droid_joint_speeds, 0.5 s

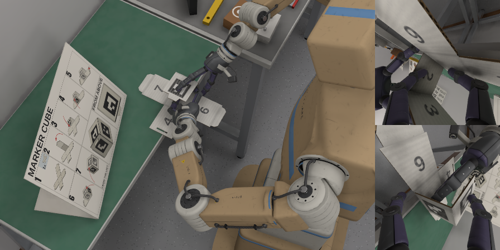R joints 52 46 -78 109 -25 -23 68, 437 -104 909, 47 62 -63, 38 50 77, 126, tips 0 -74 146, 0 73 147. L joints 59 15 -95 76 -9 -4 6, 455 -87 891, 32 -82 -48, 67 55 -49, 43, tips 0 30 145, 0 -30 146. Torso joints 554. Base. Camera 148 745 2398, 16 -43 -89, -94 -34 0

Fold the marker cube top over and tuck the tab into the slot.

[0.00, 0.01, 0.00, 0.01, 0.00, 0.00, 0.00, 0.00, 0.000, 0.000, 0.000, 0.000, 0.000, 0.000, 0.08, 0.07, -0.02, 0.17, -0.02, -0.08, 0.09, 0.81, 0.000, -0.049, -0.001, 0.000, 0.033, 0.000, -0.002, 0.000, 0.000, 0.000]
